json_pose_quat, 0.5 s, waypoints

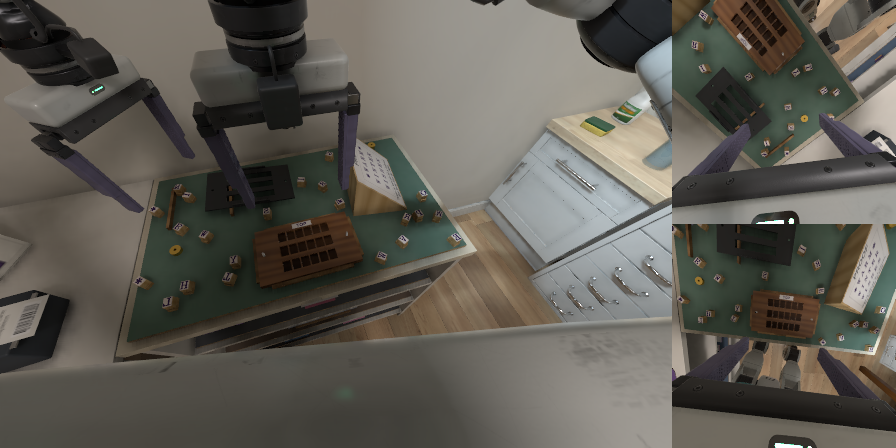R 371 32 269, -1 0 -100, 18 -98 0, 128. L 462 285 224, 0 0 -100, -93 36 0, 128. Base. Head -5 56. Camera 141 -6 512, 56 -4 -83, -8 -100 0
{"right": {"position": [0.371, 0.032, 0.269], "rotation": [0.000, -0.996, -0.093, 0.003], "gripper": 0.128}, "left": {"position": [0.462, 0.285, 0.224], "rotation": [0.000, -0.565, 0.825, -0.002], "gripper": 0.128}, "base": [0.000, 0.000, 0.000], "head": [-0.079, 0.980]}

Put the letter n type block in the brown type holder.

{"right": {"position": [0.370, 0.046, 0.269], "rotation": [-0.001, -0.994, -0.110, -0.002]}, "left": {"position": [0.451, 0.302, 0.224], "rotation": [0.001, -0.579, 0.815, -0.003]}, "base": [0.000, 0.000, -0.012]}
